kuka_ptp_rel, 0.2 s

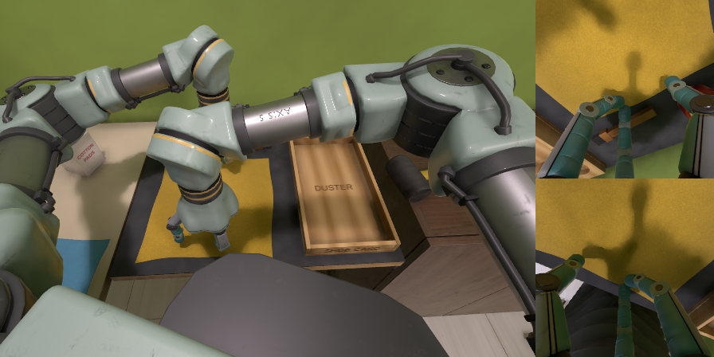R joints 98 -18 -98 99 -112 93 -21, 284 190 835, 0 1 -100, 34 -94 -1, 42, tips 0 -70 147, 7 4 147, -8 4 147. L joints 75 48 -70 106 -142 127 121, 481 266 835, 0 0 -100, -34 94 0, 42, tips 0 69 147, 8 -4 147, -8 -5 147. Torso joints 255. Base. Head 19 50. Camera 98 27 1286, 60 20 -77, 32 -95 0

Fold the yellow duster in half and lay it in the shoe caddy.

R: PTP_REL {A1 -0.79, A2 -0.12, A3 -0.79, A4 -0.16, A5 -0.60, A6 -0.55, A7 0.29}
R: GRIP(41.8)
L: PTP_REL {A1 -0.74, A2 -0.17, A3 -0.25, A4 -0.22, A5 -0.44, A6 -0.58, A7 0.51}
L: GRIP(42.1)
